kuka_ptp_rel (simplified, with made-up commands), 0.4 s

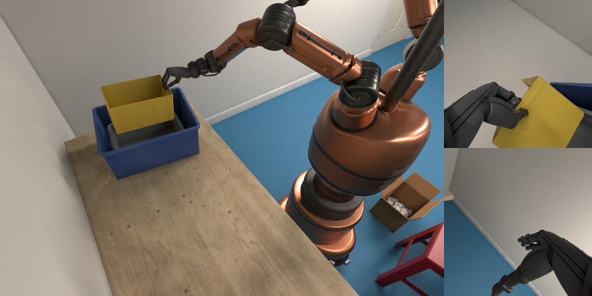R joints -26 34 5 95 119 -41 -113, 539 27 1253, 0 0 -100, 100 0 0, 81, tips 13 -10 103, 18 89 104, 3 90 105, -11 90 102. L joints 36 42 4 86 49 -55 -48, 526 632 1153, 18 57 -80, -30 -75 -59, 0, tips 14 -34 103, 17 -44 105, 3 -40 105, -10 -38 102. Torso joints 291. Camera -309 905 1759, 55 -35 -75, -54 -84 0

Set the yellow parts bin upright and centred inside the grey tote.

R: PTP_REL {A1 0.03, A2 0.00, A3 -0.05, A4 0.09, A5 -0.07, A6 0.12, A7 0.07}
L: PTP_REL {A1 1.58, A2 6.57, A3 0.36, A4 -1.03, A5 -6.42, A6 -5.17, A7 5.47}
